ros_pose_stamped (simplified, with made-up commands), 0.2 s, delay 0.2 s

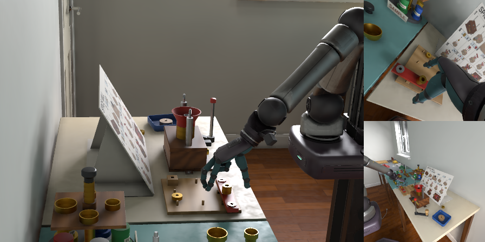R 438 315 54, -1 0 -100, 100 -1 -1, 96, tips 15 -10 123, 23 99 126, 6 104 125, -9 40 66, -21 39 60. Base. Camera 776 1777 801, -13 -93 -35, -99 12 4
pose: {position: {x: 0.4378, y: 0.3149, z: 0.0540}, orientation: {x: -0.710, y: -0.704, z: 0.001, w: 0.003}}
gripper: {position: 0.0960}
thumb: {thumb_x: 0.0149, thumb_y: -0.0100, thumb_z: 0.1234}
index: {index_x: 0.0232, index_y: 0.0995, index_z: 0.1262}
middle: {middle_x: 0.0063, middle_y: 0.1045, middle_z: 0.1254}
ring: {ring_x: -0.0095, ring_y: 0.0401, ring_z: 0.0659}
little: {little_x: -0.0210, little_y: 0.0391, little_z: 0.0597}
base: {forward: 0.0000, left: 0.0000, turn_left: 0.000}

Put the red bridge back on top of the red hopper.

pose: {position: {x: 0.4374, y: 0.3151, z: 0.0446}, orientation: {x: -0.710, y: -0.705, z: 0.000, w: 0.003}}
gripper: {position: 0.0883}
thumb: {thumb_x: 0.0149, thumb_y: -0.0010, thumb_z: 0.1244}
index: {index_x: 0.0232, index_y: 0.0985, index_z: 0.1252}
middle: {middle_x: 0.0063, middle_y: 0.0985, middle_z: 0.1254}
ring: {ring_x: -0.0096, ring_y: 0.0403, ring_z: 0.0653}
little: {little_x: -0.0207, little_y: 0.0392, little_z: 0.0598}
base: {forward: -0.0001, left: 0.0001, turn_left: 0.000}
